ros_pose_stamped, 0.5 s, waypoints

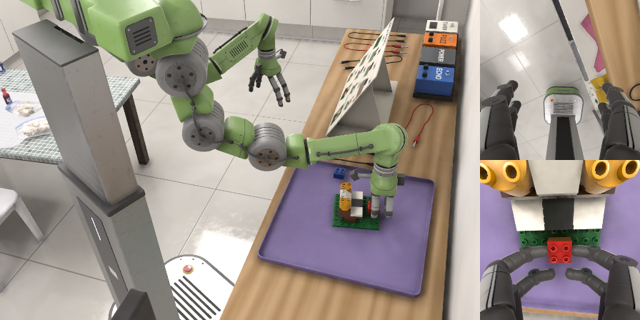R 440 -527 23, 0 -1 -100, 81 59 0, 27, tips 19 -21 130, 18 22 130, -18 15 128, -18 -15 128. L 580 51 107, 0 0 -100, 0 -100 0, 126, tips 18 74 147, 18 -74 147, -18 -74 147, -18 74 147. Base. Camera -465 -1054 1068, 48 60 -64, 73 -67 -9
right_pose: {position: {x: 0.4397, y: -0.5267, z: 0.0235}, orientation: {x: 0.455, y: 0.890, z: -0.002, w: 0.002}}
right_gripper: {position: 0.0272}
right_thumb: {thumb_x: 0.0185, thumb_y: -0.0213, thumb_z: 0.1304}
right_index: {index_x: 0.0184, index_y: 0.0219, index_z: 0.1303}
right_middle: {middle_x: -0.0184, middle_y: 0.0151, middle_z: 0.1279}
right_ring: {ring_x: -0.0184, ring_y: -0.0152, ring_z: 0.1279}
left_pose: {position: {x: 0.5802, y: 0.0510, z: 0.1071}, orientation: {x: -1.000, y: 0.000, z: 0.001, w: 0.000}}
left_gripper: {position: 0.1261}
left_thumb: {thumb_x: 0.0184, thumb_y: 0.0740, thumb_z: 0.1466}
left_index: {index_x: 0.0184, index_y: -0.0741, index_z: 0.1465}
left_middle: {middle_x: -0.0184, middle_y: -0.0741, middle_z: 0.1465}
left_ring: {ring_x: -0.0184, ring_y: 0.0741, ring_z: 0.1465}
base: {forward: 0.0000, left: 0.0000, turn_left: 0.000}

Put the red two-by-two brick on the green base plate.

right_pose: {position: {x: 0.4403, y: -0.5269, z: 0.0179}, orientation: {x: 0.455, y: 0.890, z: -0.002, w: 0.002}}
right_gripper: {position: 0.0126}
right_thumb: {thumb_x: 0.0185, thumb_y: -0.0176, thumb_z: 0.1295}
right_index: {index_x: 0.0184, index_y: 0.0152, index_z: 0.1278}
right_middle: {middle_x: -0.0184, middle_y: 0.0150, middle_z: 0.1280}
right_ring: {ring_x: -0.0184, ring_y: -0.0151, ring_z: 0.1280}
